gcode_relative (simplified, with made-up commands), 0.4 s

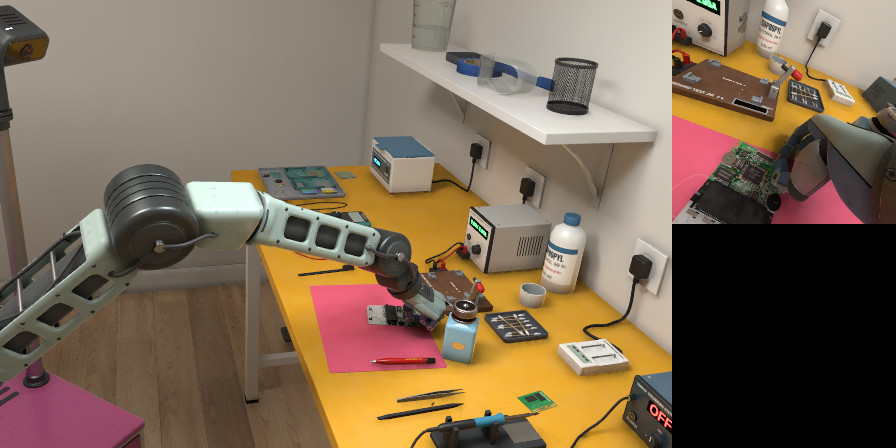R 789 580 4, -18 24 -96, 88 46 -5, 0, tips 15 32 90, 16 45 91, 6 38 54, -9 35 48, -18 35 44. Camera 1145 -480 702, -42 81 -41, 87 49 6

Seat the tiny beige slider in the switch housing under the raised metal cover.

M100 (thumb) -0.2 -5.9 2.5
M100 (index) -0.5 6.1 2.3
